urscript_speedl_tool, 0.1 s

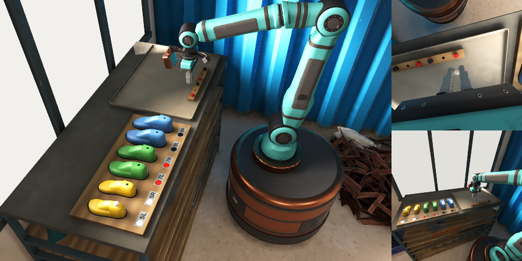R -19 918 1283, 0 100 1, -28 1 -96, 14. Camera 1025, 1 70 72, 100 -1 0

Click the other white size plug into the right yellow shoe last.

speedl(in_tool([-0.024, 0.281, -0.023, 0.00, 0.00, 0.00]), a=5)
rq_move(254)
